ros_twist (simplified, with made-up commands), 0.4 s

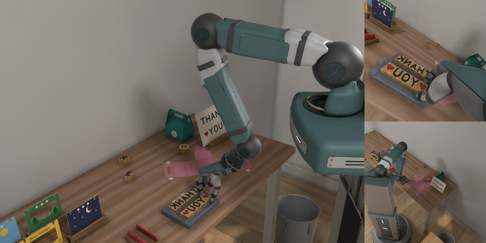R 378 -102 34, 13 17 -98, 79 -62 -1, 15, tips 15 27 124, 15 69 125, 7 45 63. Base. Camera 347 900 811, 9 -89 -45, -100 -9 -3

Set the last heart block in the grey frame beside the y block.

twist: {linear: {x: 0.000, y: 0.000, z: 0.000}, angular: {x: 0.00, y: 0.00, z: 0.00}}
gripper: {position: 0.012}
thumb: {thumb_x: -0.003, thumb_y: -0.020, thumb_z: 0.005}
index: {index_x: -0.002, index_y: 0.021, index_z: 0.005}
middle: {middle_x: 0.000, middle_y: 0.000, middle_z: 0.000}
cmd_vel: {linear: {x: 0.000, y: 0.000}, angular: {z: 0.000}}
